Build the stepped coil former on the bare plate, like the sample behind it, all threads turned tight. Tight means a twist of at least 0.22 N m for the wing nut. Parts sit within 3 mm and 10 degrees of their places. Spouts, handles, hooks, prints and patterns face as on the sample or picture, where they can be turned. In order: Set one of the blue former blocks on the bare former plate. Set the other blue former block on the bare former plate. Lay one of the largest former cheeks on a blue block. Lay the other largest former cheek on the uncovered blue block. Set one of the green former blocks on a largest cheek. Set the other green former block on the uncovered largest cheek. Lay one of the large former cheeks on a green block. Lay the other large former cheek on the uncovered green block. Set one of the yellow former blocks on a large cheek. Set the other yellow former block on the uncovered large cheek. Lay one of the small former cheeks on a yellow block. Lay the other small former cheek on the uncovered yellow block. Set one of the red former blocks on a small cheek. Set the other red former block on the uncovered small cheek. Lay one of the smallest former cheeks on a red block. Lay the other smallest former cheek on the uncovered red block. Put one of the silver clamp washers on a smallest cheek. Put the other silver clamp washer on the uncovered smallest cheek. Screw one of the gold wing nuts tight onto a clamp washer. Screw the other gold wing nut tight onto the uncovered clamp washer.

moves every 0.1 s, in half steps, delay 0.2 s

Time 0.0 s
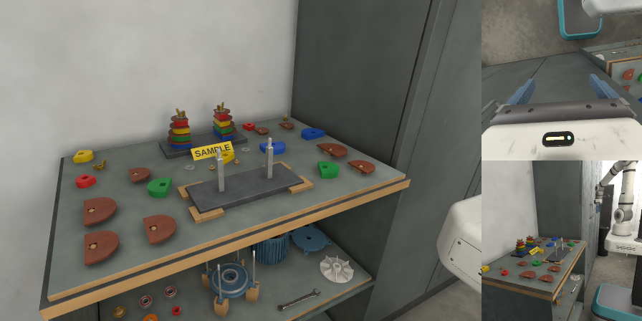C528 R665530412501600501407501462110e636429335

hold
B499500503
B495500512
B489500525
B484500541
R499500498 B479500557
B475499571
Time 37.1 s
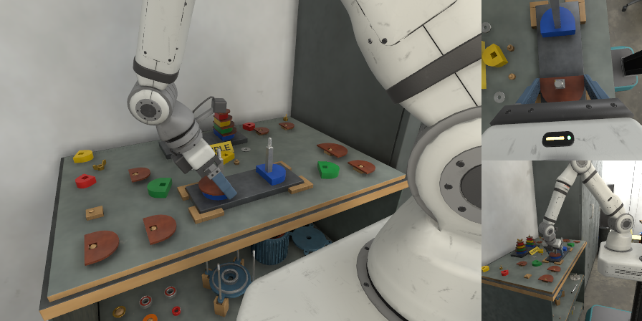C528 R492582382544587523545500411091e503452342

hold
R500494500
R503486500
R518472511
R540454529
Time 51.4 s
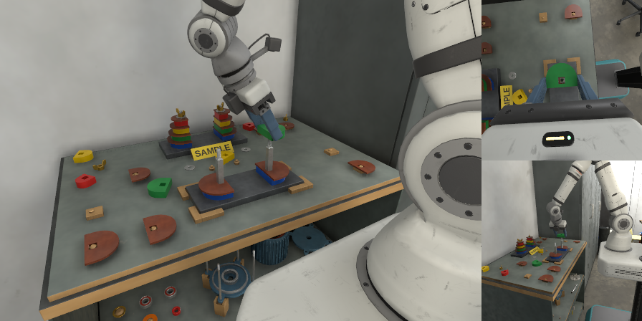C528 R517558394545587522544500410059e529437336

R500534500
R500538500
R502548499
R502560499
R500558500
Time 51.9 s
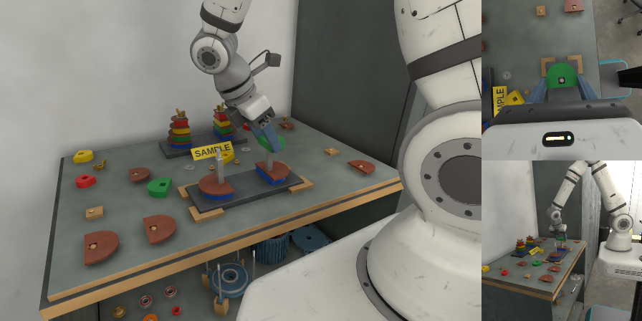C528 R517567394545587522544500410059e524441342

R500548500
R502530499
R500514500
R500504500
hold
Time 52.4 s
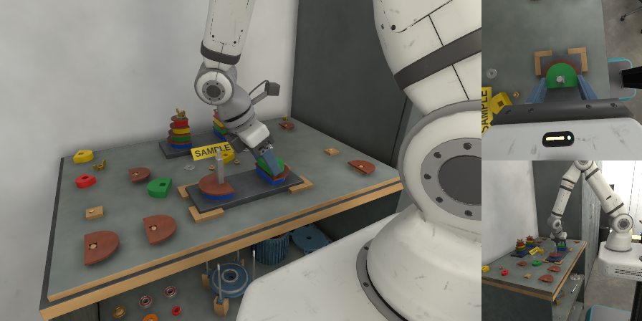C528 R517579394545587522544500410059e518446349

hold
R500504500500500500517
hold
hold
hold
hold
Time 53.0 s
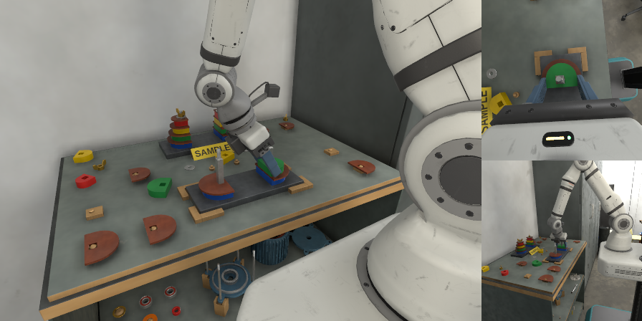C528 R517579394545587522544500410060e518446349

hold
R500496500
R500488500
R497466500
R492436499500502500500
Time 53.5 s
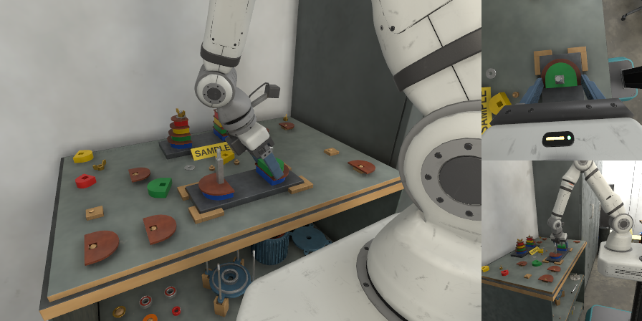C528 R517579394545587522544500410076e519446348

R475414498500506500500
R451404495500510500500
R424420489500518500500
R400448485500524500500
R388484486499526498500
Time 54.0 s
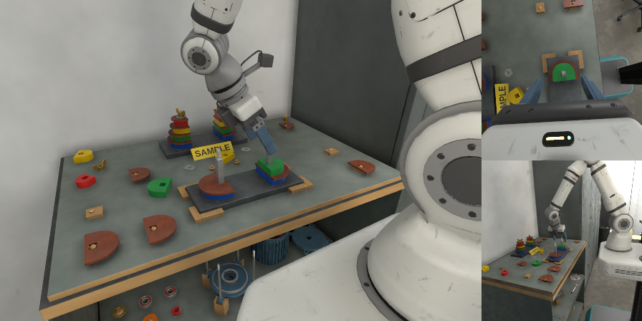C528 R512562394545587521541501409076e524440339

R382514485499526498500
R385536485500526500500
R390552486500526500500
R400562485500524500500
R410568487500522500500
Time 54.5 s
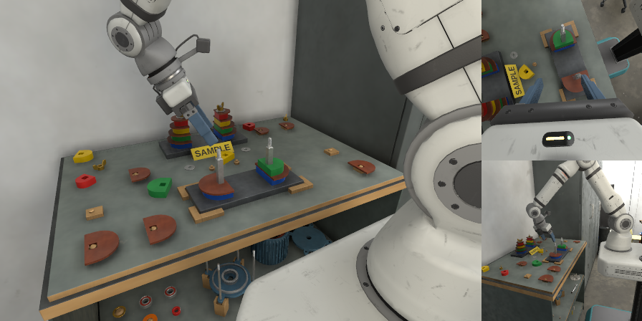C528 R483558390549587510519500402076e509447341

R428568490501518502500
R447566493500512503500
R465556496500508503500
R480542498
R492526499500502500500
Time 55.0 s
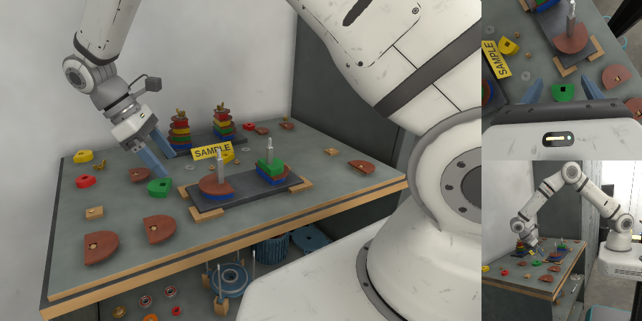C528 R460576388550587500500500400076e489467348

R499512498
R500504500
hold
R500500500
hold
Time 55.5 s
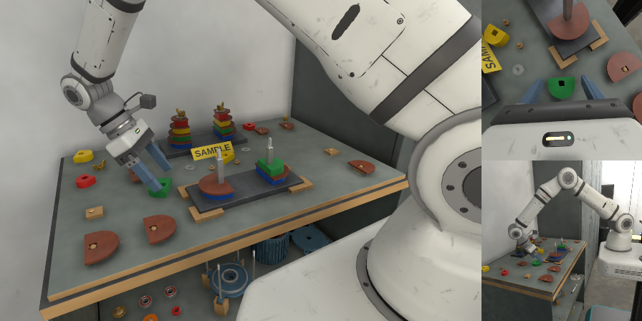C528 R458581388550587499499500400076e487470349

hold
R500506500
R500512503
R500522503
R501528502
R502524499
R500512500
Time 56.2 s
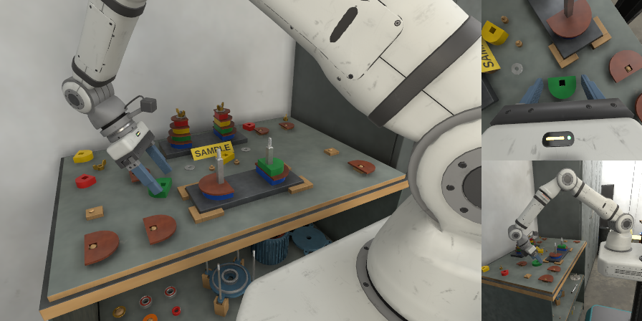C528 R458585388550587499499500400076e486473350

R500504500
hold
hold
hold
R500500500500500500473
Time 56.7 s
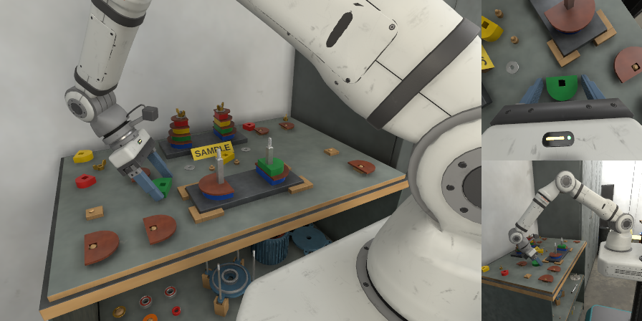C528 R458587388550587499499500400076e485474351

hold
hold
hold
hold
hold
R502494499
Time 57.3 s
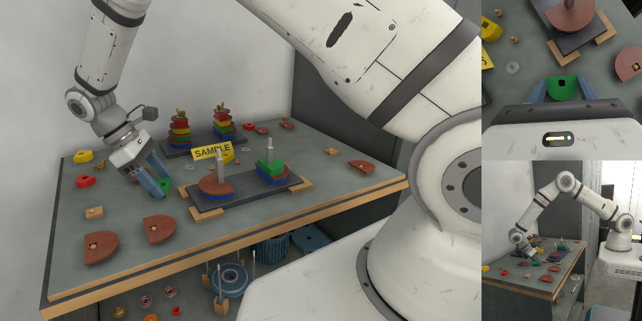C528 R458588388550587499499500400059e485474351

R503486497
R513464497500494500500
R530436495500486500500
R553412491500478500500
R573400487500472500500
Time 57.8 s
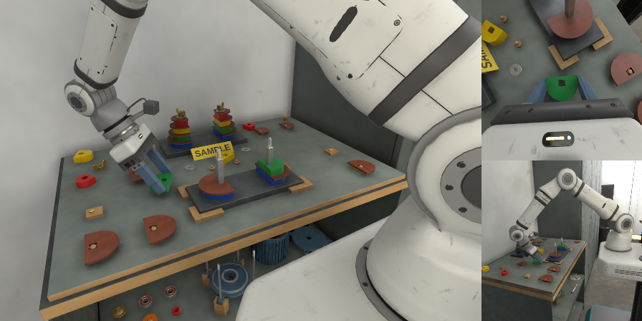C528 R461580387550587502504500400059e489467348

R583402487500466500500
R588410485500464500500
R583430487500466500500
R576452487500470497500
R559480492500476497500
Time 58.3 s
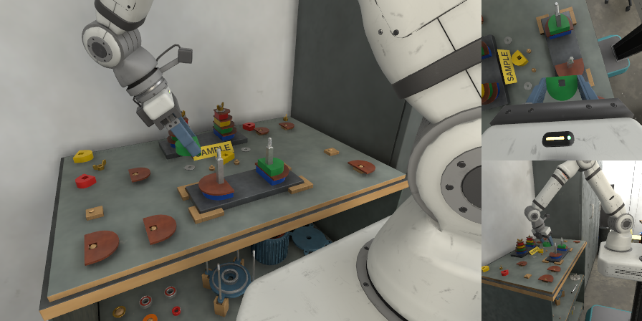C528 R483557383546587516533501405059e511444335

R534508494500484500500
R516518497
R504514499
R500506500
hold
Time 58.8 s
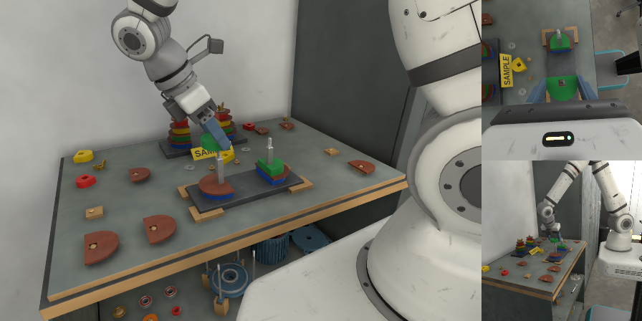C528 R491557382544587522544500410059e518440332

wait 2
R500504500
R503510500
R503520500
R500528500
R500534500
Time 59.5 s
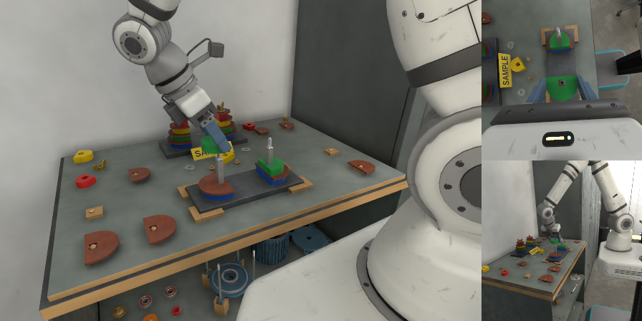C528 R492559382544587522544500410059e516441333

R500538500
R502550499
R500560500
R500558500
R500548500
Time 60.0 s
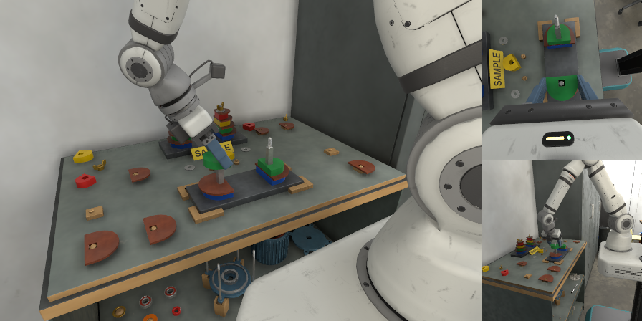C528 R492570382544587522544500410059e509446338

R502530499
R502514499
R500504500
hold
hold
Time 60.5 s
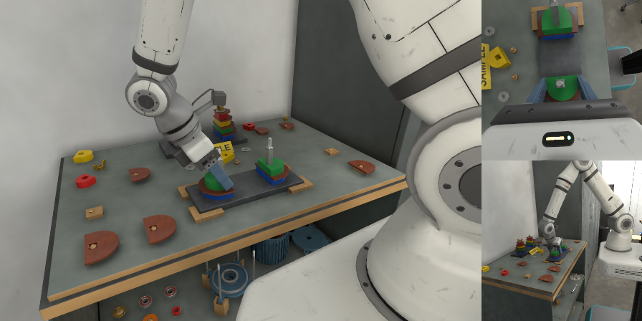C528 R492579382544587522544500410059e505450341

R500502500500500500531
hold
R500500500
R500496500
R500488500
R499476498500502500500
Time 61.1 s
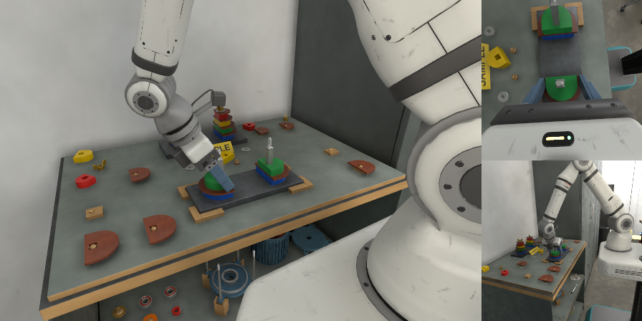C528 R492579382545587522544500410078e505450340

R496448495500510500500
R491420492500524500500
R483412483500552500500
R475424474500578500500
R467450468500594500500
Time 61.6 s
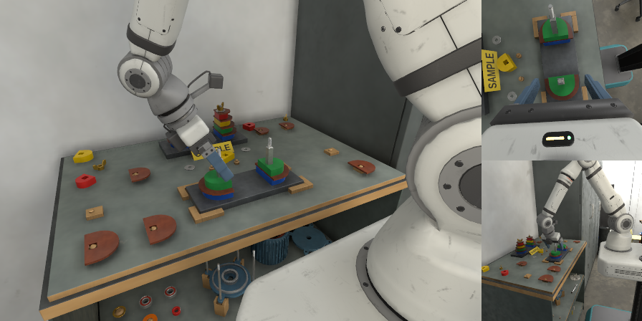C528 R490566381547587516532501405090e511444336

R466474466499600498500
R467492465499600498500
R466504466499600498500
R467512465500600500500
R467518465500600500500
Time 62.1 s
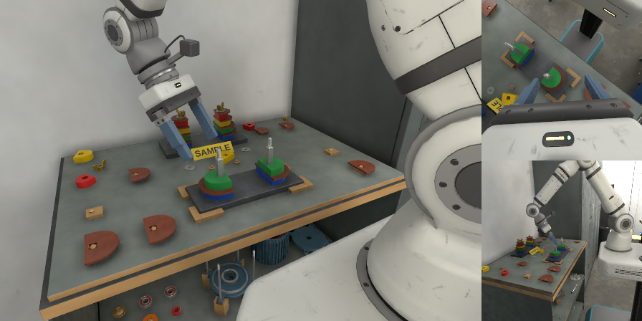C528 R482557372543587475449500414090e511447342

R467524465500600500500
R466528466500600500500
R469534466500600500500
R469536466500600500500
R467540468500598500500
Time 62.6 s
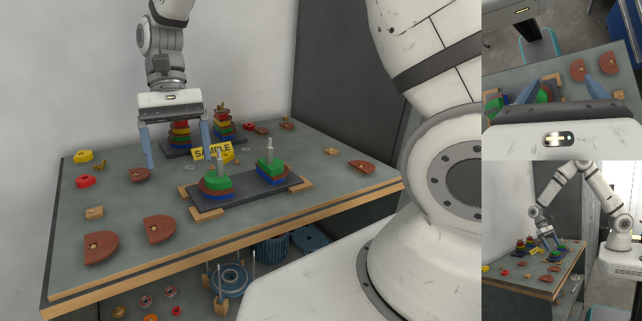C528 R472563363506587451401500489090e515446346

R467542468500596500500
R470546468500592500500
R472544471501584502500
R479538476503566500500
R486532483502546499500
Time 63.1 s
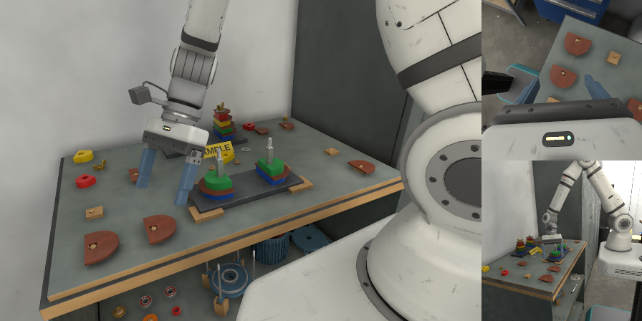C528 R464573355468587461423501564090e517444343

R491524489500530500500
R495516494500518500500
R497508497
R499506498500502500500
hold
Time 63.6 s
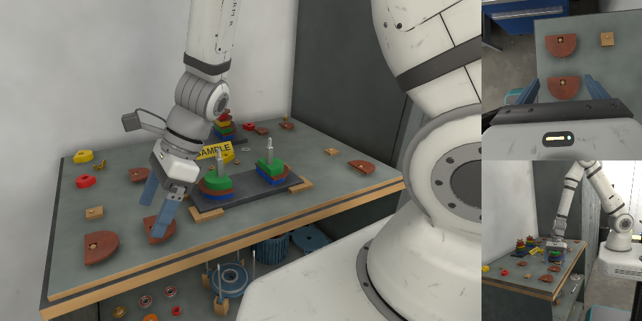C528 R461581351456587477455500589090e514445341

hold
hold
R498502501
R497508503501500502500
R498516501
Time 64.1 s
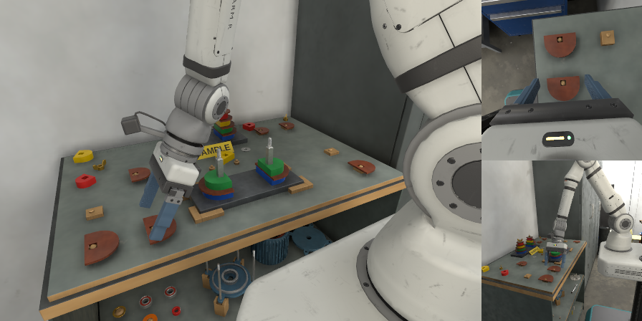C528 R461582351456587478456500590090e513445341

R498522501
R498524501
R500522500
R500514500
R502508499
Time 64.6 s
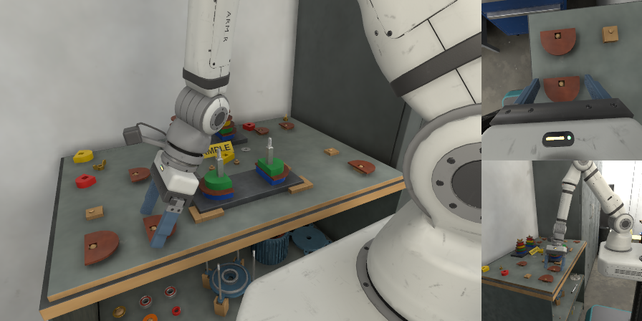C528 R460587352455587478456500590090e509449344

hold
hold
hold
R500500500500502500473
hold
hold
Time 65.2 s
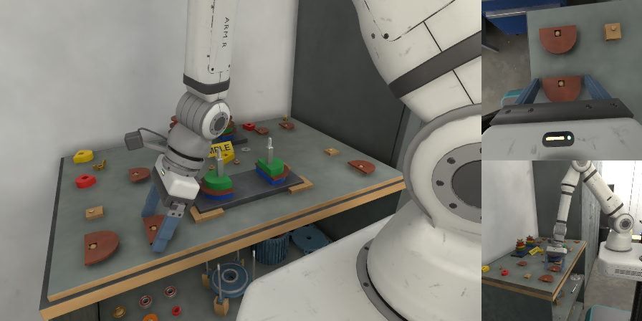C528 R460588351455587479456499590090e508450345

hold
hold
hold
R500498500499498498500
R501492502499496498500
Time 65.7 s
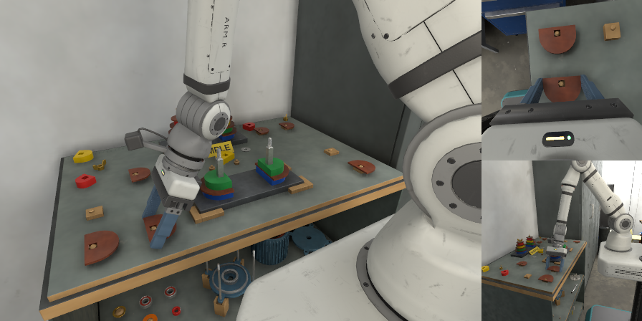C528 R460588352455587479456499590073e508450345

R504482505500488500500
R508470509500474503500
R513458515498454501500
R521452521500436500500
R529450528500420500500
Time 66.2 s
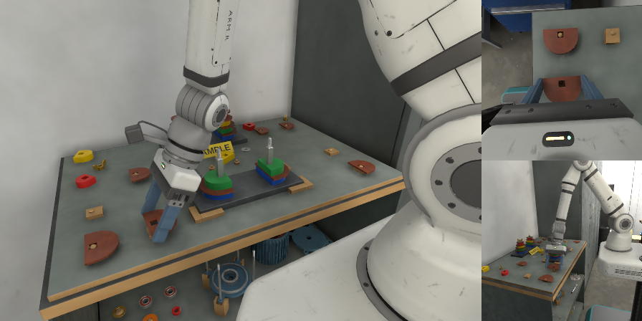C528 R461583353458586472444499583073e513447345

R533450530499410498500
R534452534499406498500
R533454532500404500500
R533458532500402500500
R532460531500402500500
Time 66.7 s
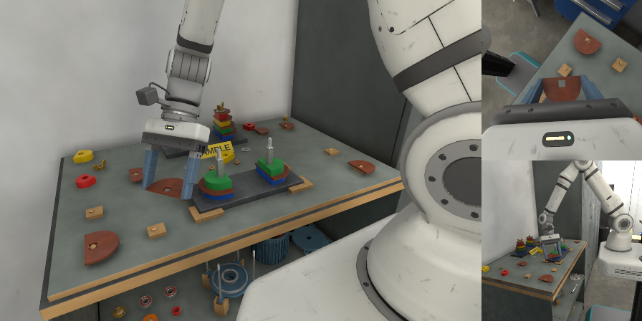C528 R468571360485587452404500529073e515447347

R532462531500404500500
R533464530500404500500
R533466530500402500500
R532470531500402500500
R533474532500404500500
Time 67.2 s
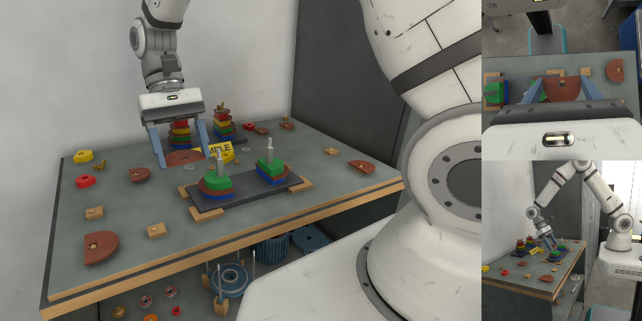C528 R478560369531587461422500437073e511448344

R533476532500404500500
R532482531500406500500
R529490528500412500500
R528500526500422500500
R522512523500434500500
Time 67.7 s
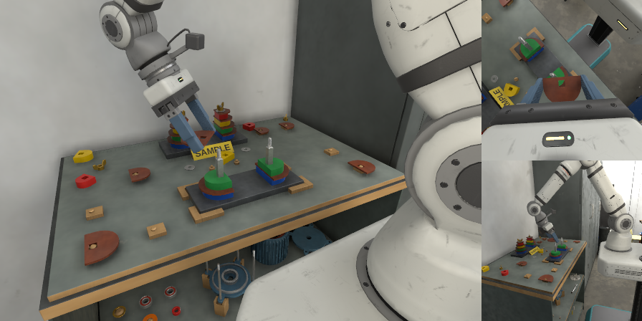C528 R487554377549587499499500400073e514442335

R516522515500452500500
R509526508500472500500
R504522505501486502500
R501514502
R500506500500500500500
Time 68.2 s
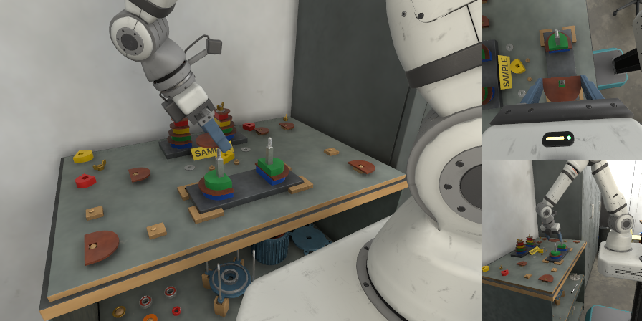C528 R491558382545587521543500410073e517441332

hold
R500500500
hold
hold
R501504502
R501510502
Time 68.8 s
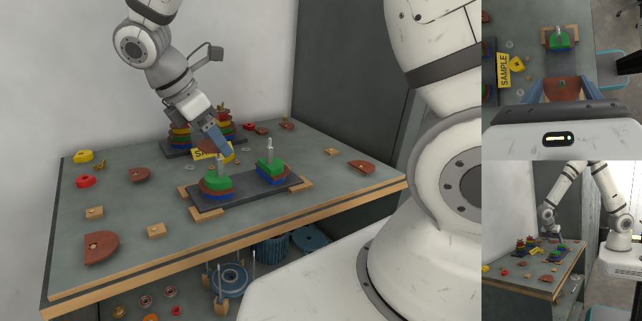C528 R491560382545587522544500410073e516441333

R503522500500498500500
R502534499
R502546499500500500500
R500552500
R500554500
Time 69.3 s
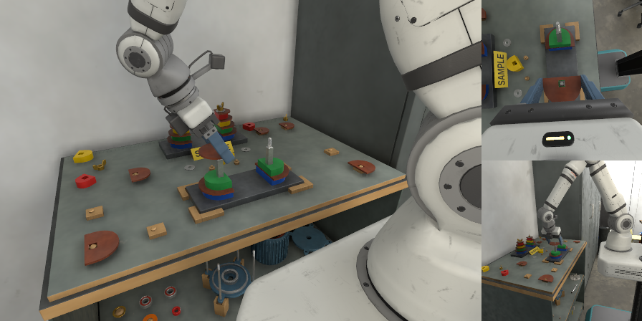C528 R492565382544587522545500411073e512444336

R500550500
R500534500
R500516500
R502506499
hold
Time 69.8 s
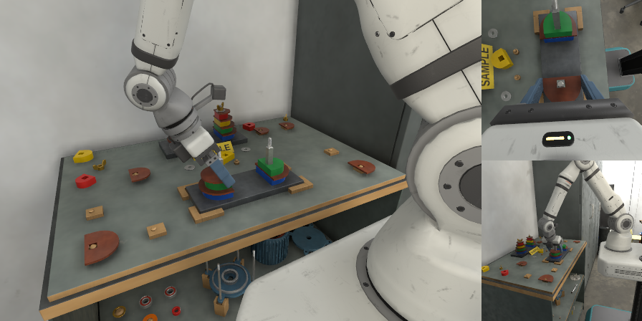C528 R492577382545587522545500411073e506449340

hold
R500502500500500500517
hold
hold
hold
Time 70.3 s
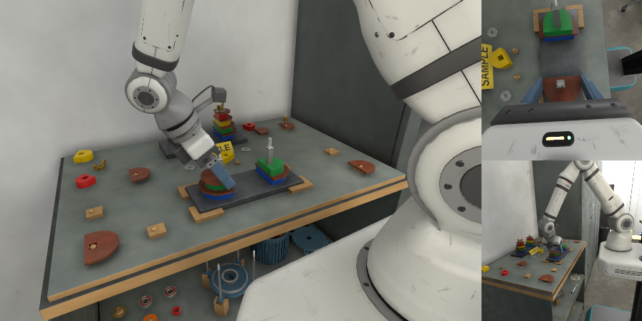C528 R492577382544587523545501411074e506449340

hold
hold
R500494500
R500486500
R495468494500512500500
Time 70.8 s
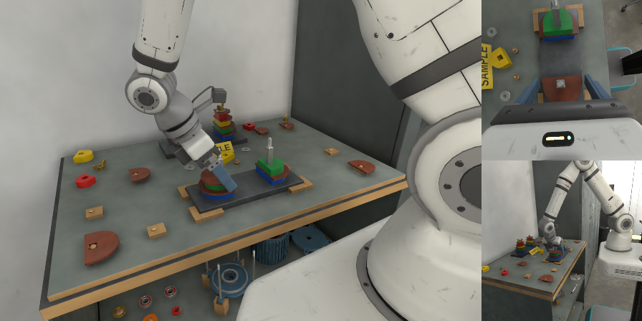C528 R492577382544587523545501411090e506449340

R483444486500530500500
R468438475500552500500
R456452464499574498500
R448472458499590498500
R444488456499596498500
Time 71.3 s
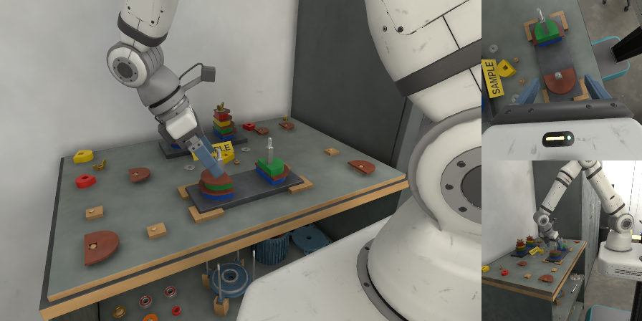C528 R487566378548587510518501402090e509446337

R445498455500596500500
R445506455500596500500
R445512455500596500500
R445516455500596500500
R444518456500596500500
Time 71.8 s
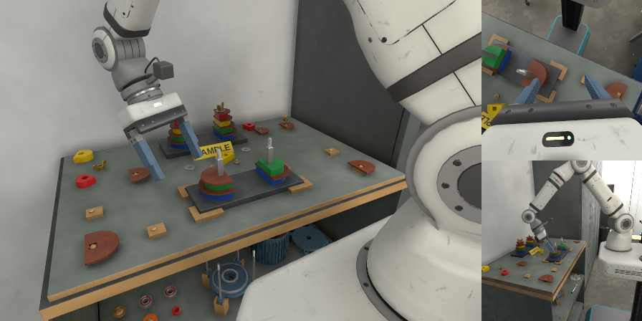C528 R471565365536587466431500428090e504452344

R447520456500596500500
R447524456500596500500
R445526455500596500500
R445528455500596500500
R447530456500596500500
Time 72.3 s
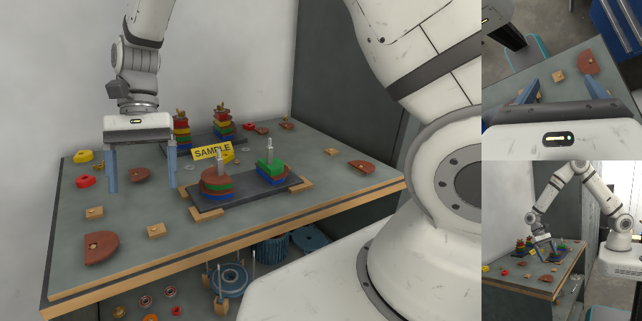C528 R456570354497587450400500506090e506451344

R449532459500592500500
R451532461502588499500
R459530464502576499500
R468526472503560500500
R479522481503544500500
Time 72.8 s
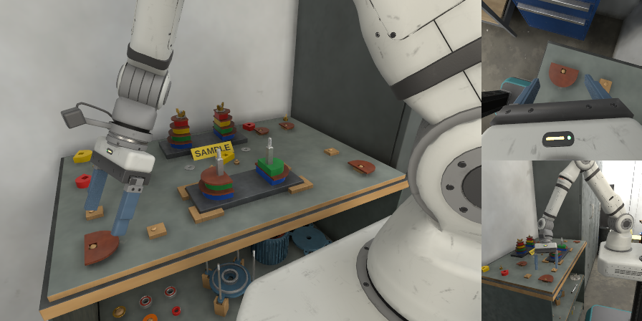C528 R442578343463587467435501576090e504448337

R488516489500530500500
R493510492500516500500
R497504497500506500500
R499502498500502500500
hold
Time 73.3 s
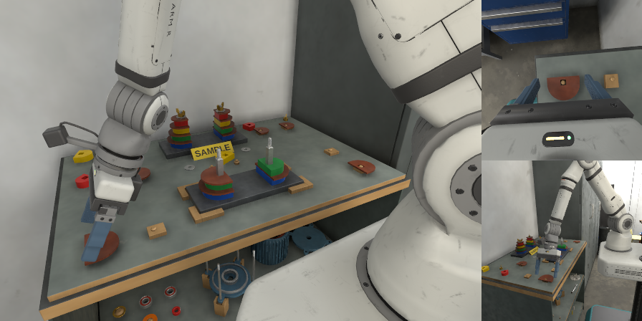C528 R438581340456587478455500590090e502449333

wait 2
R498502501
R497506503
R497514503
R500520503
R501524502
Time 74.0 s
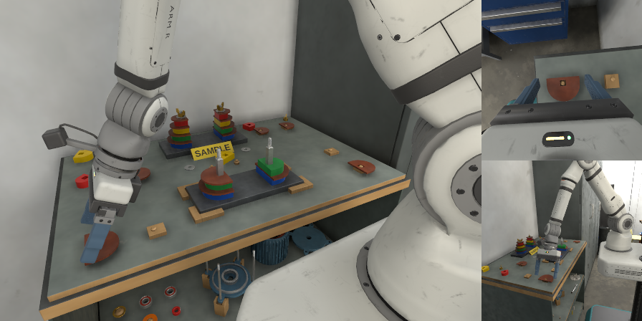C528 R438582340456587478456500590090e501449333

R500522500
R500514500
R500506500
hold
hold
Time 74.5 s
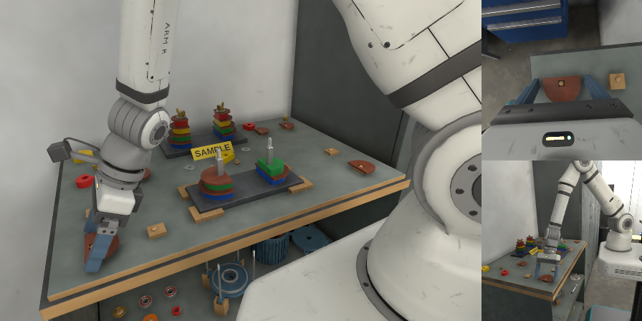C528 R438588341456587478456500590090e497453335

hold
R502500499500500500473
hold
R500500500
hold
hold
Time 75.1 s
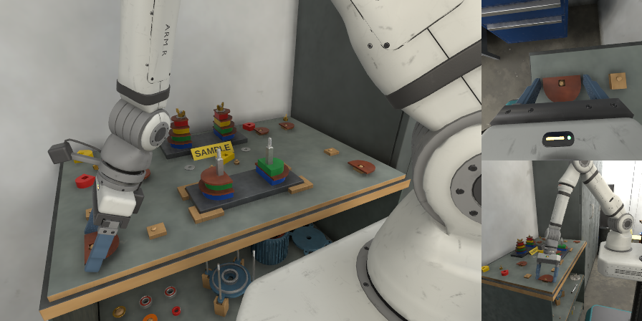C528 R438588341456587478456500590075e497453335

hold
R500496500
R501488502
R512468508
R531442521
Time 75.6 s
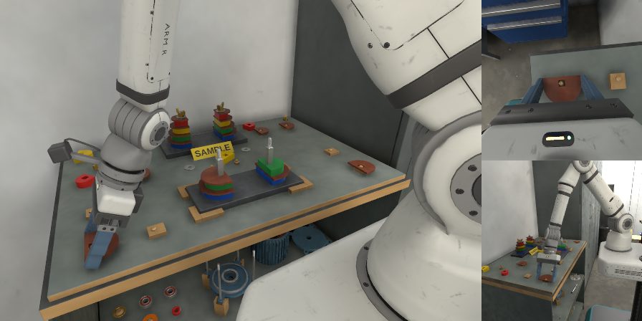C528 R438587341456587478456500590073e498452335

R554426538
R575424554
R589434564
R597442567
R600450570
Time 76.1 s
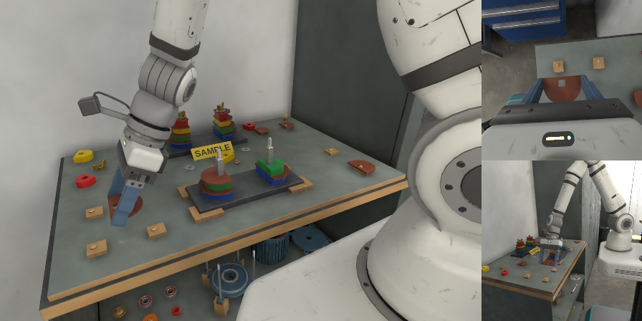C528 R453570351455587478456500590073e518440334

R604456572
R605462573500500500500
R606468575
R606472575
R606478578
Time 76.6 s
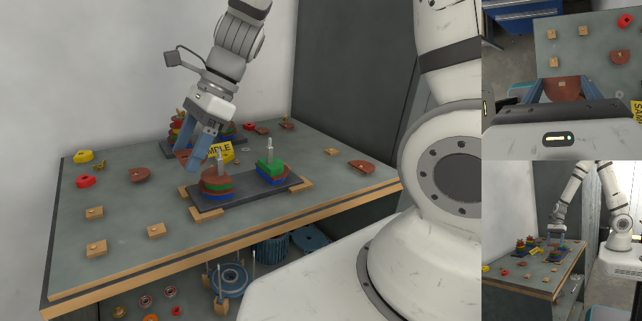C528 R478559368455586478456500590073e534435334

R603484575
R599492573
R589500564
R574510552
R554520538
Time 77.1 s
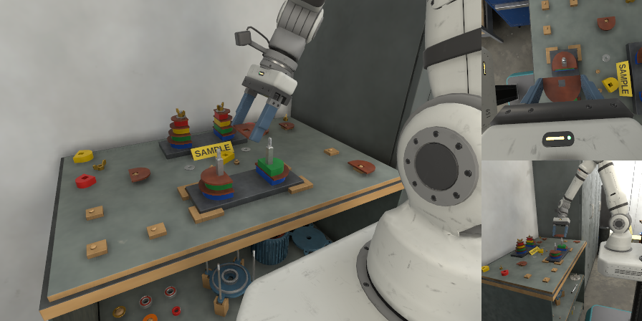C528 R508555388455587478456500590073e547435341

R532524525
R516520513
R505512503
R501506502
hold
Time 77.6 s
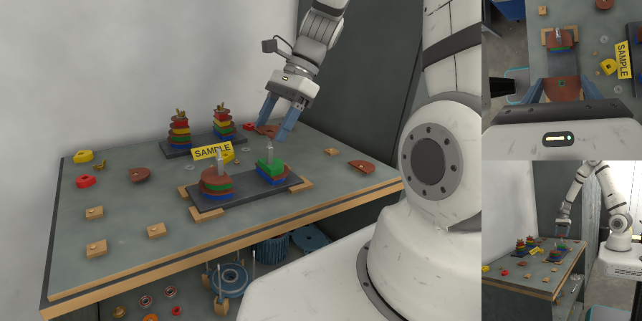C528 R516559394456587478456500590073e550438348

hold
hold
R500504497
R500512497500498500500
R500524500
R500534500
